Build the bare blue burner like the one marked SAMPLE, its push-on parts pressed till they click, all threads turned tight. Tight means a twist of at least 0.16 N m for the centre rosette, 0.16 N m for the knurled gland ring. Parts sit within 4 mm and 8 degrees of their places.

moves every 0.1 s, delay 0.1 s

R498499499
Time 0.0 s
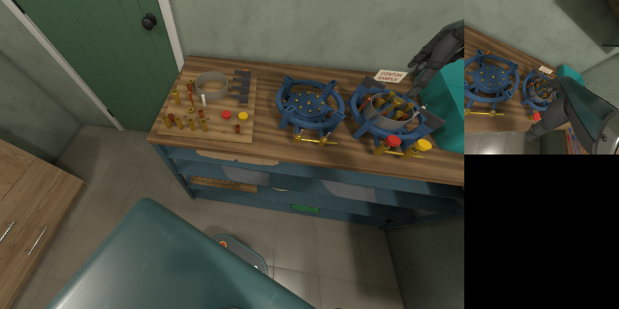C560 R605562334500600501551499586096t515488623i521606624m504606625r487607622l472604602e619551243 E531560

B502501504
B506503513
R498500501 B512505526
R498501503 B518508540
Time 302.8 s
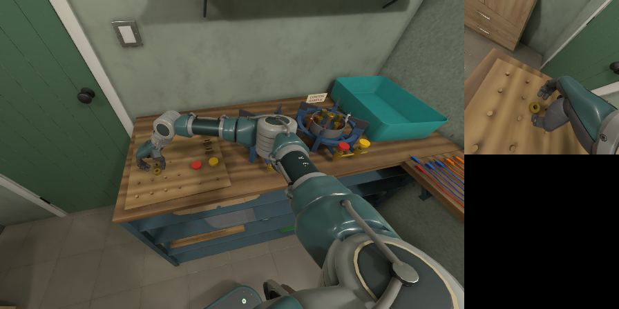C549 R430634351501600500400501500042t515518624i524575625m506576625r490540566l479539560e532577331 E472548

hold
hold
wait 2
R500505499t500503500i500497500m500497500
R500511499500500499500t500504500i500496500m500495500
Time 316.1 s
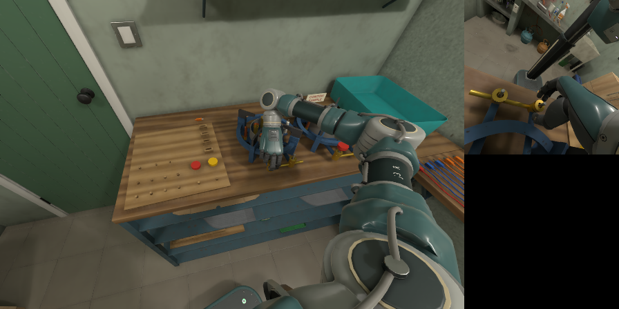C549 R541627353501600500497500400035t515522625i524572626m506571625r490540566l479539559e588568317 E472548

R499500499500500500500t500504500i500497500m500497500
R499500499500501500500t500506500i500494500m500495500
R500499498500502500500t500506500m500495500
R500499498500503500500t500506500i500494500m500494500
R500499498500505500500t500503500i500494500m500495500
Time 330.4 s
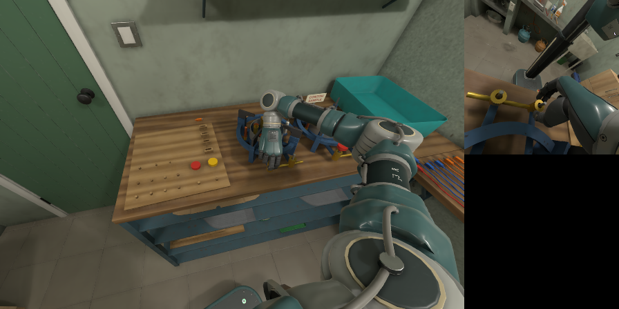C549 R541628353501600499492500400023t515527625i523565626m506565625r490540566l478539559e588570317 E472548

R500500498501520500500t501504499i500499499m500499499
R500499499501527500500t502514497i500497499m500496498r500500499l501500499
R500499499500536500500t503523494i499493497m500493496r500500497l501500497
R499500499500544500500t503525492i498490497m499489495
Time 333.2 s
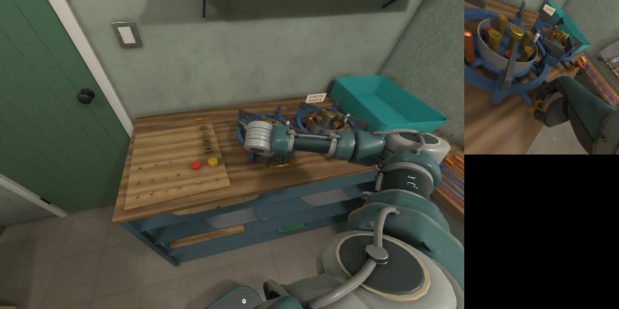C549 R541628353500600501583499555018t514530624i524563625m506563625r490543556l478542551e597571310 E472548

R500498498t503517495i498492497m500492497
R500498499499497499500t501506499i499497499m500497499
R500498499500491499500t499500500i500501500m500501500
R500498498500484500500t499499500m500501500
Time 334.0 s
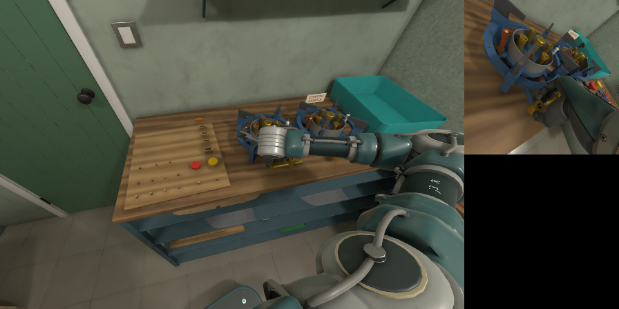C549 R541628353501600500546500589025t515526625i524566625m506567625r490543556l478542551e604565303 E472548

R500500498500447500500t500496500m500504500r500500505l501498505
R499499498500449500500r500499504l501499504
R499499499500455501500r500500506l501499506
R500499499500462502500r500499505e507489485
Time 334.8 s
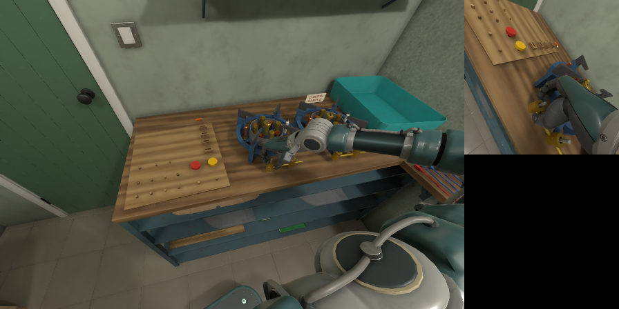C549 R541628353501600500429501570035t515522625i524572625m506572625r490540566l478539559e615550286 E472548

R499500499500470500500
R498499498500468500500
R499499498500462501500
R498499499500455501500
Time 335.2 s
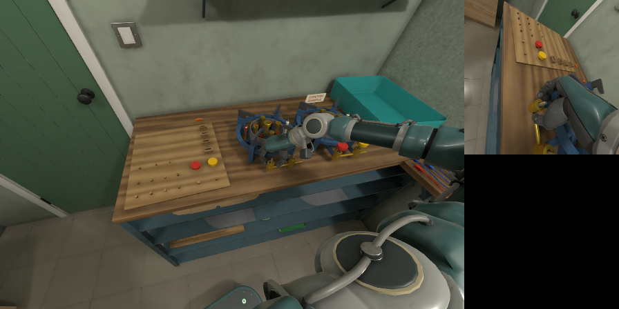C549 R541628353502600499405502530035t515522625i524572625m506572625r490540566l478539560e614553289 E472548

R498499499500450501500
R499499499500447500500
R499499498500445500500
R499500498500444500500e468521534
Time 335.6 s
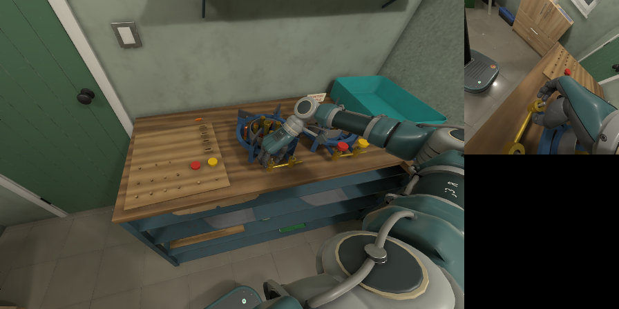C549 R541628353500600500410500456035t515522625i524572625m506572625r490540566l478539560e606562300 E472548

R500500498500445499500
R500499499501446499500
R500499498500453499500
R500500498500462499500e479504516
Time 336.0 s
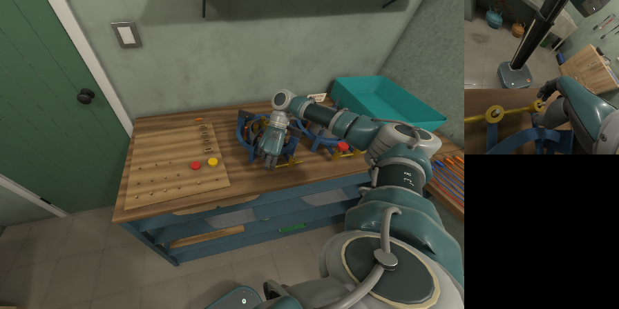C549 R541628353499600500470500405035t515522625i524572625m506572625r490540566l478539560e593569313 E472548

R500500499501477499500
R500499499501491499500
R501500498500498499500
R500500499
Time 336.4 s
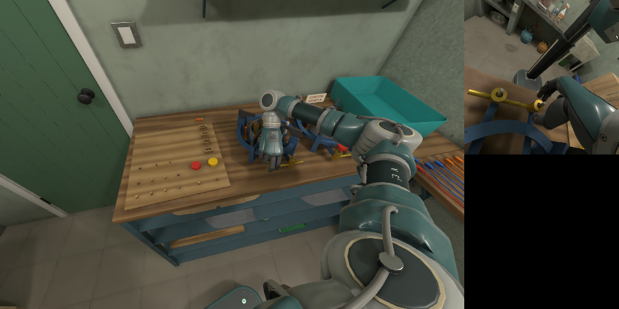C549 R541628353500600500498500400035t515522625i524572625m506572625r490540566l478539560e588570317 E472548

hold
hold
hold
R500500498500501500500t500506500i500496500m500496500
R500500498500502500500t500507500i500495500m500495500
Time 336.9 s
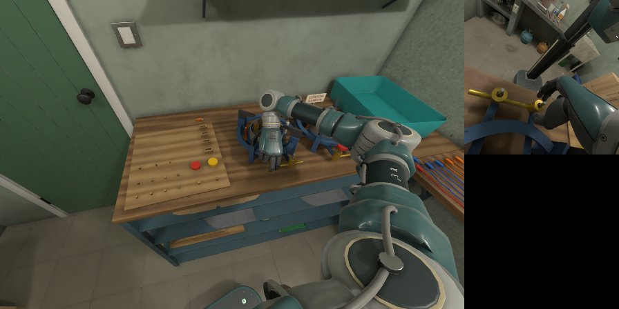C549 R541628353501600499498500400035t515522625i524571625m506572625r490540566l478539560e588571317 E472548

R500500498501503500500i500495500m500495500
R499500499501505500500t500506500i500495500m500495500
R499500498500509500500t500501500i500495500m500495500
R500499498500514500500t500500499i500495500m500495500
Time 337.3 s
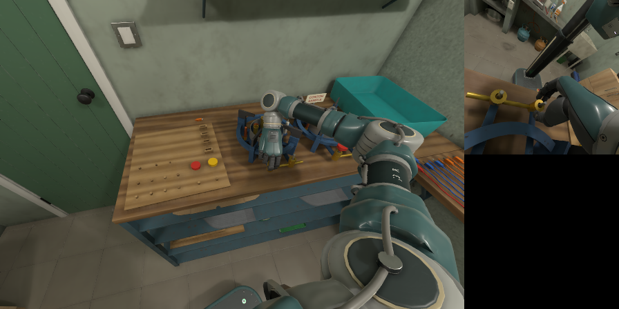C549 R541629353501600500491500400023t515528625i524565626m506565625r490540566l478539560e588571316 E472548

R500499498500521500500t501503499i500499500m500499500
R500500499500529500500t502515496i499495498m500495497r500500499l501500499
R500500499500538500500t504526492i498491496m499491495r500500497l501500497
R500499498500544500500t504532488i498487495m499487494
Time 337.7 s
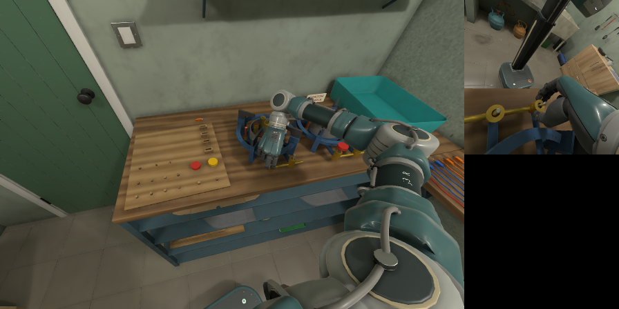C549 R541629353501600500456500410020t514529624i524563625m507564625r490540565l479539559e593570313 E472548

R499499498501549500500t505530489r500500497l501500497
R499499498501553500500i498487496r500500497l501500498
R499499498501555500500l500500498
R499499498500554500500r500500497l500500498
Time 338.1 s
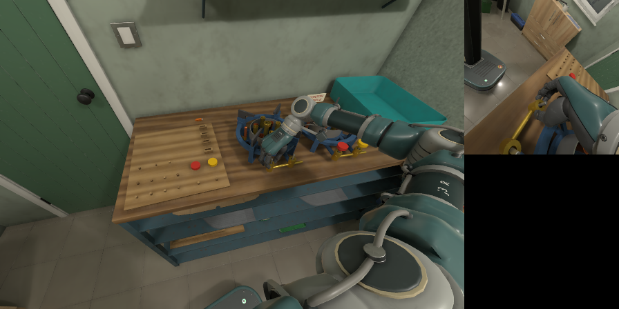C549 R541629353502600500406501465018t513531624i525563625m506563625r490540561l479539556e605564302 E472548

R499499498501548501500
R499499498501543501500i497486495m500486494r500501497l500501498
R499499498501534500500e510488484
R499499499500521500500
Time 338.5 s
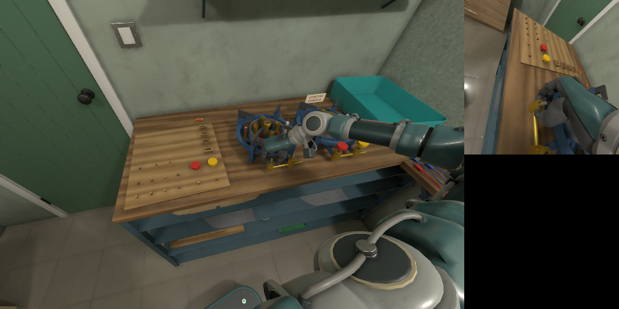C549 R541629353501600500406501534018t513531624i524563625m506564625r490541558l479540553e613553290 E472548

R499499499500512500500t506528489r500501498l500501498
R499499499500509500500
R499499498500509500500
R499499498501510500500t506529489r499501499l500501499
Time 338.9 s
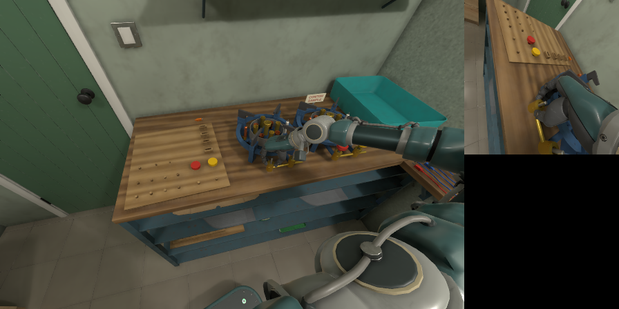C549 R541629353501600499414501551018t514530624i524563625m507564625r490542556l478541551e614551288 E472548

R499499498501510500500
R499499499500510500500
R499499499500510500500
R499499498500517500500
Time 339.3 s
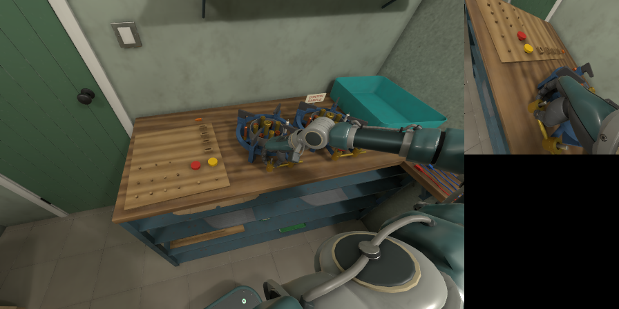C549 R541629353501600500423501564018t514530624i524563625m507563625r490542556l478542551e615550286 E472548

R499499498500525499500
R499499498500529500500
R499500498500533500500
R499499499500538500500
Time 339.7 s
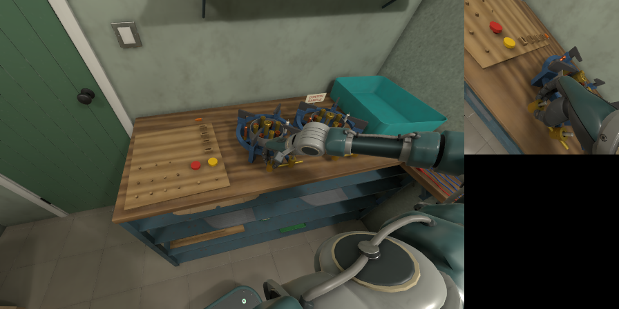C549 R541629353501600500452501588018t514531624i524563625m507564625r490542556l478542551e615550286 E472548

R499499499500541500500
R499499499500543500500
R499499499500544500500
R499499499500544499500
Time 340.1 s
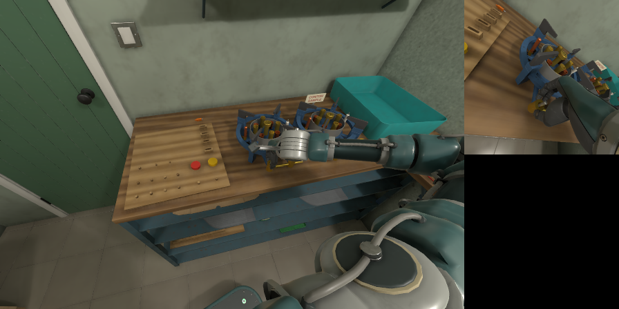C549 R541629353500600500512500599018t514530624i524563625m507563625r490542556l478542551e612556293 E472548

R499499499500544499500
R500499499500543499500e474521529
R500499499499539499500t510529489r500501500
R501499498499532499500
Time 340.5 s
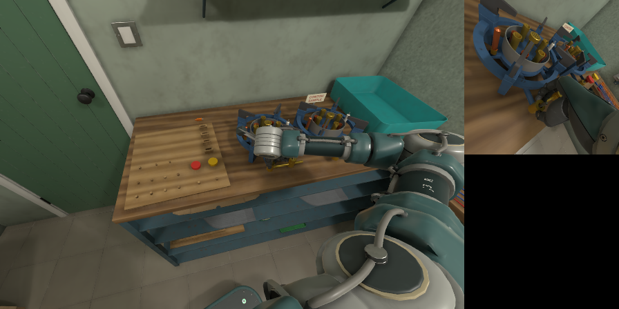C549 R541628353500600501568499573017t509531624i524562625m507564625r490542556l478542551e602567305 E472548

R500499498500497500500t515529489i497488496m498484493
hold
hold
hold
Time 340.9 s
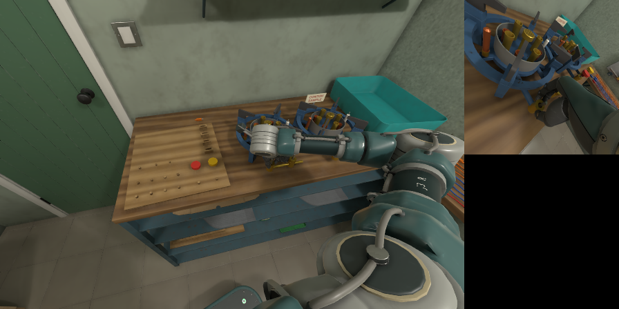C549 R541628353500600501571499571018t512531624i524562625m506564625r490543556l478542550e600568307 E472548

hold
R500499499t511525491i497488496m500487495
R500498499t505511497i499495498m500495498
R500496499t500499500i500501500m499500500
R500494499t500499500i500501500m499501500
R499490498t500499500i500502500m500502500
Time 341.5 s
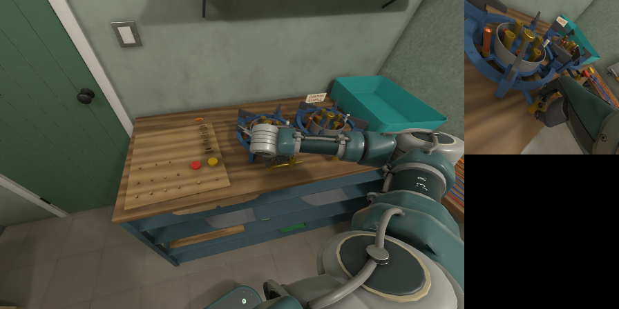C549 R541628353501600500571499571020t511529625i525563625m506564626r490543556l478542550e600568307 E472548

R499486498t500499500i500502500m500503500
R499484499t501496500i500504500m500505500r500499501l500500501
R498482499t502493500i500507500m500507500r500498504l500498504
R489480499t503495500i499506500m501504500r500499503l501497504
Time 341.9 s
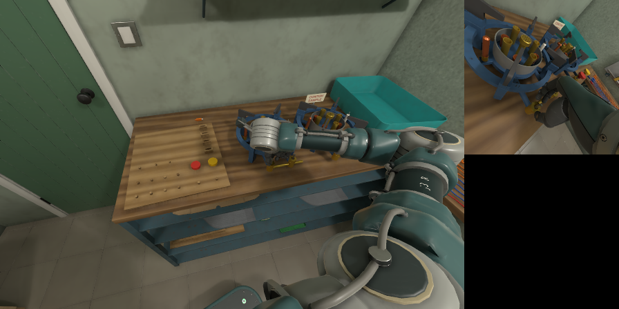C549 R541623353500600500571499570025t512527625i525566625m506568626r490543556l478542551e600567307 E472548

R480481500r500499506l501499503
R476490501l501498503
R478498500r500500504l501498503
R487501499r500500502l501499503
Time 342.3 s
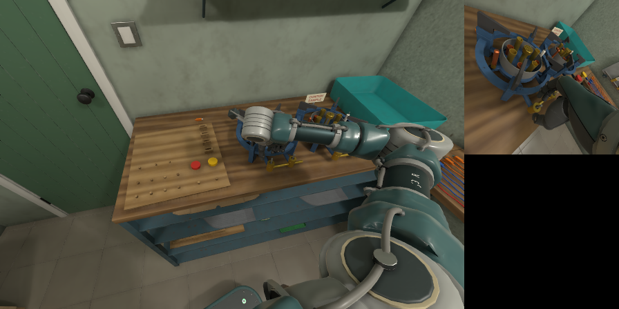C549 R534616354500600500571499570035t514522625i524572625m507572626r490541562l478540555e595569312 E472548

Rr500500502
hold
Rr500500502l500500501
hold
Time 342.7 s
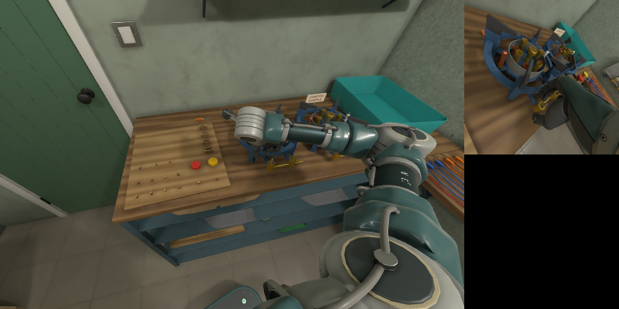C549 R531616354500600500571499570035t514522625i524572625m507572626r490541565l479538558e592570314 E472548

Rt500497500i499505501m499496498
Rt500486501i497516502m498483486r500499500
Rt500475500i495527500m499474469
Rt500471498i494527497m500477460l500501501
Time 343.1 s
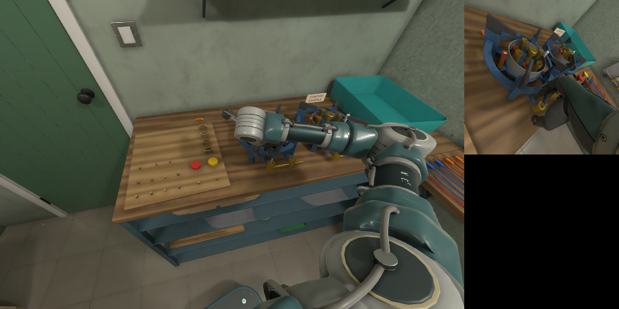C549 R531616354500600500571499570042t514514625i522583627m505560617r490541566l479538559e592570314 E472548

Rt501479497i495518496m501490469
Rm501498480
Ri498503499m501500491
Rm500500495
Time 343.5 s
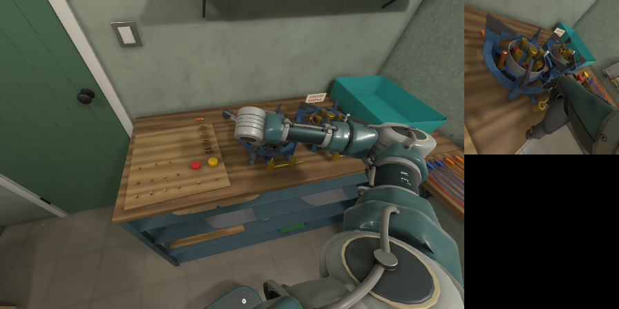C549 R531616354500600500571499570071t515489623i516605624m506544577r490540566l478539560e592570314 E472548

Rt500499500m500500498
hold
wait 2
R495490499501499500500t500510502i500490502
R487482499501496500500t500516502i500484502
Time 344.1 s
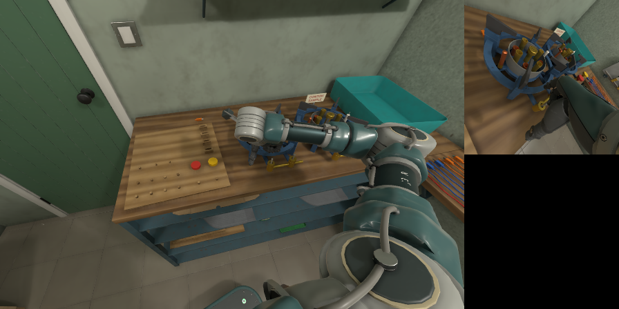C549 R531616354500600500571499570073t515488623i515606623m506544574r490540566l478539560e592570314 E472548

R470482500500491500500t500516501i500484501e483498514
R455488501500487500500t500512500i500488500e470499521
R445497502500484500500t500510500i500490500e464498523
R440505502500482500500i500494500e460500522
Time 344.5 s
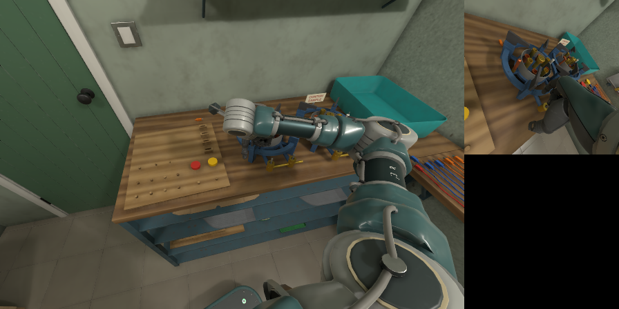C549 R519610355500600501562499578046t515505625i515588625m506544574r490540566l478539560e584570320 E472548

R440511502500482500500t500502500i500499500e459506518
R441516502500482500500t500508500i500493500m500500499r500500499l500500499e459511514
R442520502500483501500t499500500i500499500m500499500r500500501l501500500e461511511
R444524502501484501500t500505500i500494500m500500499r500501500e462512508
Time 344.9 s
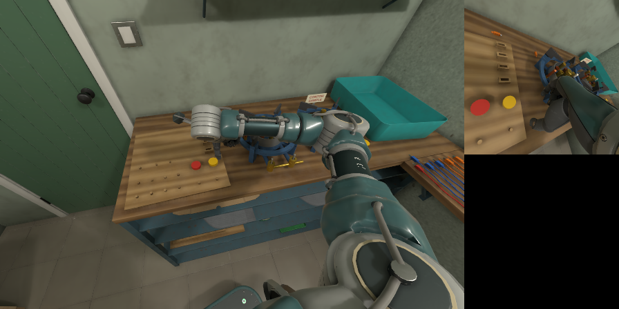C549 R493614356501600500539499592036t515512625i515582625m506544574r490540566l478539560e566572328 E472548

R450526502501485501500t500498500i500502500m500500501r500500501
R459528501500487501500
R473527500500492501500
R486522500501496500500
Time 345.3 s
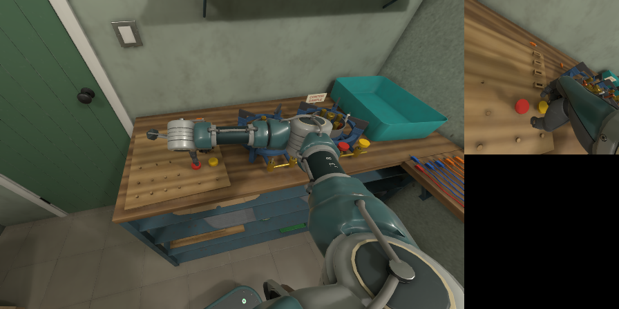C549 R472625357501600500517500598034t515513625i515580625m506543574r490540566l479539560e550577331 E472548

R495513499501498500500
hold
hold
hold
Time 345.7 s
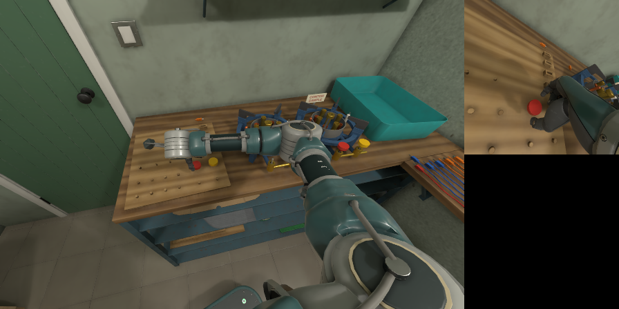C549 R468632358501600501513499599035t515512625i515581625m506543575r490540566l479539560e548580330 E472548

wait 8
R499499499
hold
hold
hold
hold
hold
hold
R499505498t500505500i500495500
R499511498
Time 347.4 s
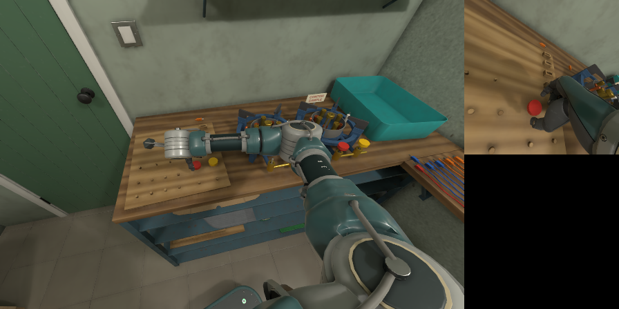C549 R468632358501600501513499599035t515513625i515581625m506543575r490540566l479539560e548580330 E472548

R499513499i500495500
R500510499t500504500i500495500
R500506499t500504500i500495500
Rt500504500i500495500
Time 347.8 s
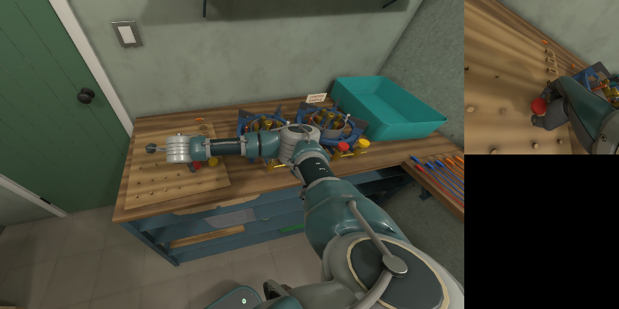C549 R468637358501600501513499599026t515518625i515574625m506543575r490540566l479539560e547582329 E472548

Rt500505500i500495500
Rt500505500i500495500
Rt500502499i500498499
Rt500505499i500494499m500500498r500500498l500500499
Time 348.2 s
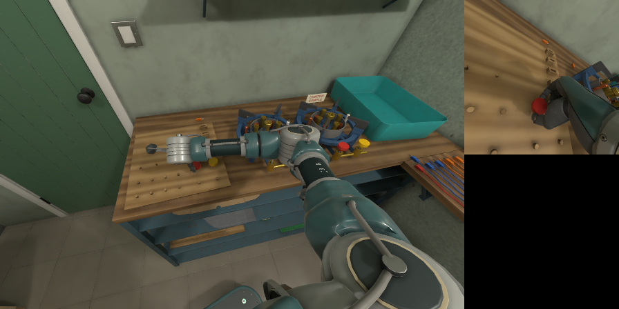C549 R468637358501600501513499599021t515522625i515571626m506543575r490540566l479539560e547583329 E472548

Rt500511497i501489497m500500497r500500497l500500497
Rt502521494i503480494m500500497
Rt503532489i505470488m500500497r500500497l500500497
Rt503533488i505468487m500500497r500500497
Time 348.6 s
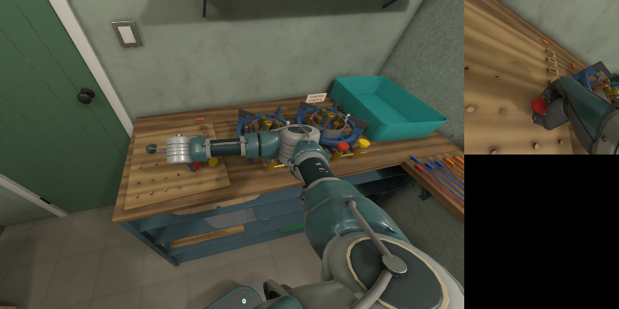C549 R468637358501600501513499599018t515523624i516569625m506544572r490540564l479539557e547583329 E472548

Rm500500497r500500497l501501498
R500497498i502468487m500500497r500500497l501501498
R500493498t505532488m500500497l501501498e501494502
R500489499m500500497r500501497l500500498
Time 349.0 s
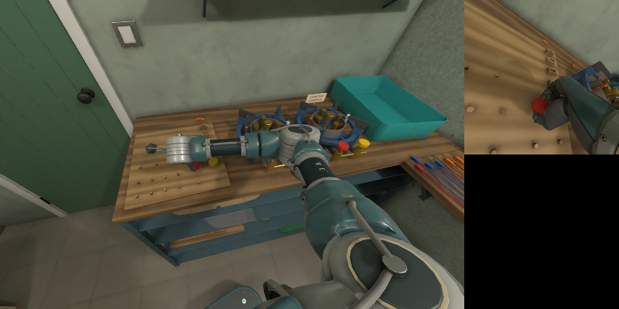C549 R468636358501600501513499599018t515524624i514569625m506544568r490540560l479540554e547583329 E472548

R500484499
R506476498t502532488m500500497l500500498
R515470498499499500500
R532468497499497500500m500501498r499501499l500501499
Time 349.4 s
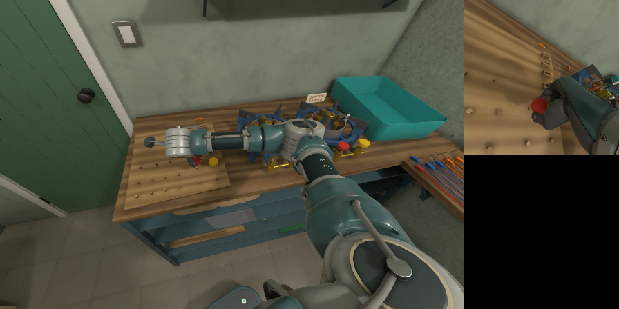C549 R470628357500600501513499599018t517524624i514569625m506544564r490541558l479540552e549579330 E472548

R547469496500495500500e552479493
R557473495500494500500
R561479494500494500500t501532488r500501499l500501499
R562484495500494500500
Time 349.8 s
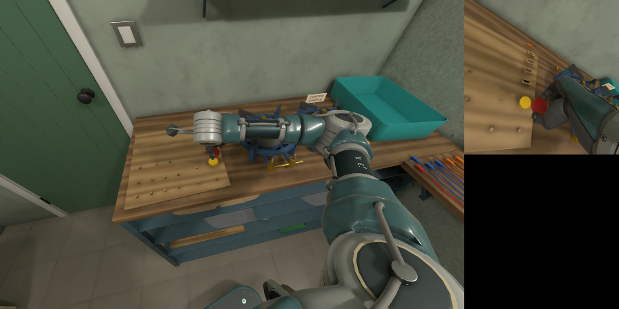C549 R491616356500600500506500600018t517524624i514569625m506545563r490542557l478541552e569571327 E472548

R563488495500494500500
R564491494500494499500
R563494494500494499500
R559498495499495500500
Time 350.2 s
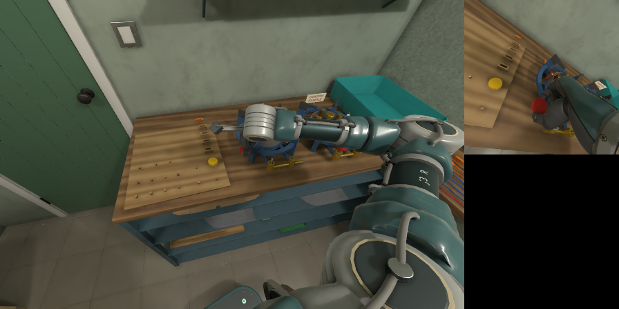C549 R519611354500600501497499600018t516524624i514569625m506545563r490542556l478542551e597563311 E472548

R554502496499495500500
R540506497t500532488r500501500
R525510497500498500500
R511507499
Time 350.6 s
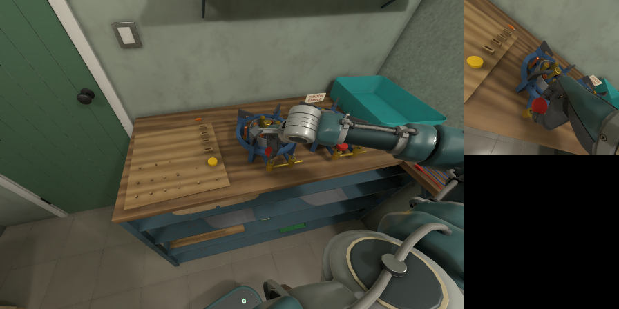C549 R539613354500600500491500600018t515524624i514569625m506545563r490543556l478542551e613554290 E472548

hold
R499500499
hold
hold
hold
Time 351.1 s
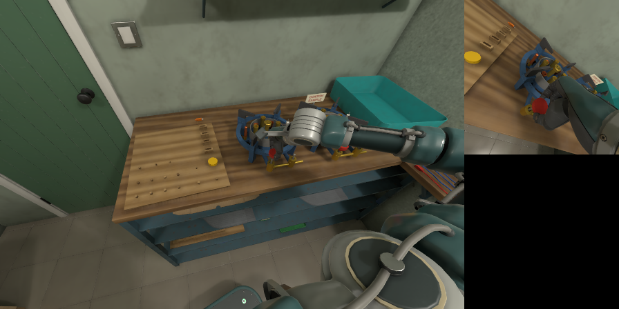C549 R541615353500600500490500599018t513524624i514569625m506545563r490543556l478542551e615553287 E472548

hold
R498501498501500500500t504532489
R497502498
R498504498
R499505499
R499505499
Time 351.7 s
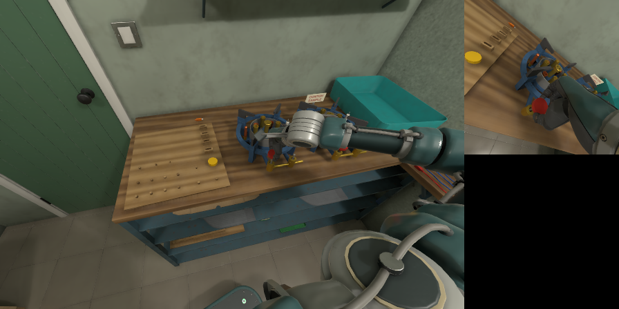C549 R540616353500600500490500599018t514524624i514569625m506545563r490543556l478542551e614553288 E472548

R499504498
hold
hold
hold
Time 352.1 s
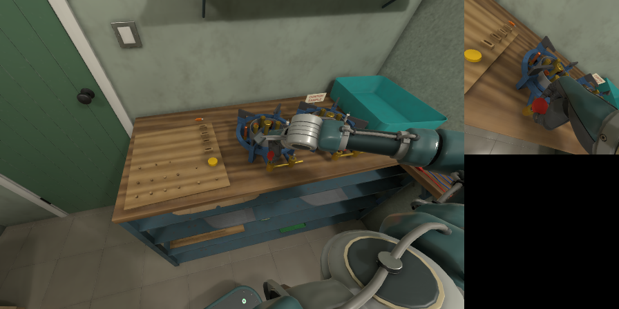C549 R540618353500600500490500599018t514524624i514569625m506545563r490543556l478542551e614553288 E472548

R500503498
R500506498
R500507498
R499506498
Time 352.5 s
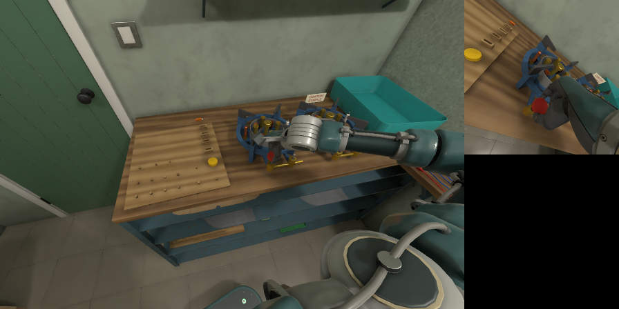C549 R540619353500600500490500599018t514524624i514569625m506545563r490543556l478542551e614553288 E472548

R499504498
hold
hold
R499501498t502517496i503483496
